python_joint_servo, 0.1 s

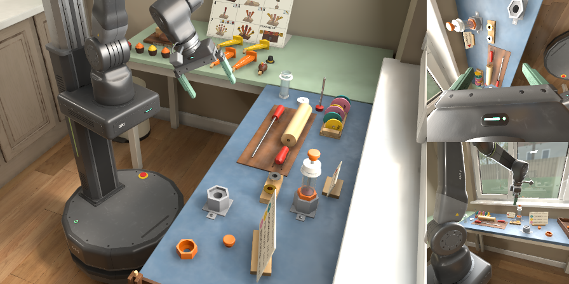R joints 8 22 83 24 59 43, 565 -52 318, 34 30 -89, -78 -43 -44, 110. Torso joints 444. Camera 1196 -822 852, -51 63 -58, 78 63 0
arm.servo_j([0.135, 0.376, 1.450, 0.410, 1.035, 0.745])
arm.gripper.move(0.110)
torso.move(0.444)

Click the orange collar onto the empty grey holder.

arm.servo_j([0.201, 0.414, 1.391, 0.274, 0.989, 0.538])
arm.gripper.move(0.070)
